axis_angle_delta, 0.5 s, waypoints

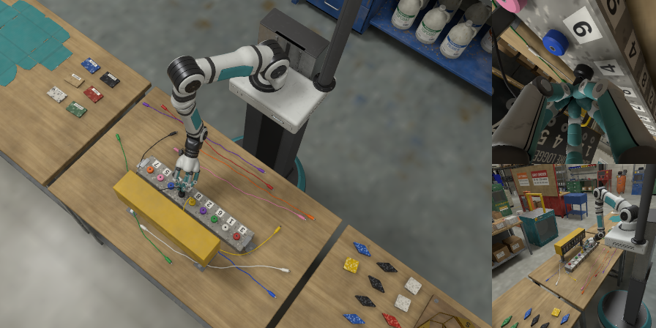R 521 -66 102, 69 22 -69, -12 97 19, 8, tips 0 -12 145, 9 -3 143, 6 9 144, -6 11 144, -12 -6 145. Base. Camera 1022 525 1965, -37 -22 -90, -61 79 6

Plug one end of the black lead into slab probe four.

position: -0.3 -0.1 -1.2; rotation: 0.08 0.99 -0.12 0.3; gripper: 0.0; thumb: 0.0 0.2 -0.1; index: -0.2 0.1 -0.1; middle: -0.1 -0.2 -0.1; ring: 0.1 -0.4 -0.2; little: 0.4 0.4 -0.2
base: 0.0 0.0 0.0
